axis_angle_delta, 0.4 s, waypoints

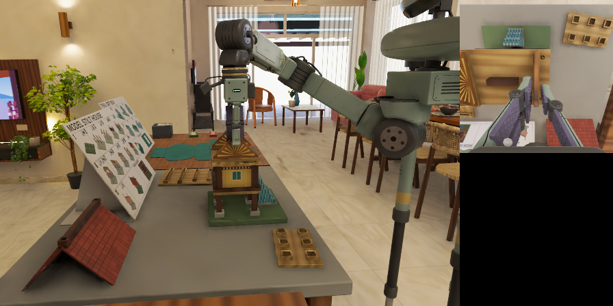R 691 57 220, 0 0 -100, 0 100 0, 15. Base. Camera 762 872 384, -7 -97 -24, -100 7 -2

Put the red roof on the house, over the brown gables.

position: 0.0 0.0 0.4; rotation: 0.43 -0.76 -0.50 0.1; gripper: 2.0
base: 0.0 0.0 0.0
